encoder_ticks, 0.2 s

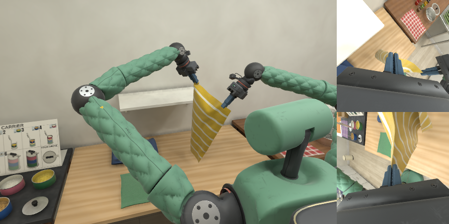R joints 110 48 -75 124 118 -70 52, 565 -34 455, 9 59 -80, 52 -72 -47, 2. L joints 129 41 -100 97 130 -67 7, 752 60 539, 19 -56 -81, -78 -58 22, 2. Torso joints 575. Base. Camera -326 397 850, 90 -15 -41, -17 -98 -2
3299,2594,1199,3453,3391,1256,2639,2,3513,2511,913,3155,3524,1288,2127,2,575,0,0,2048

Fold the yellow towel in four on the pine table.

3303,2610,1203,3442,3445,1238,2682,2,3516,2489,898,3163,3508,1327,2193,4,576,0,0,2048
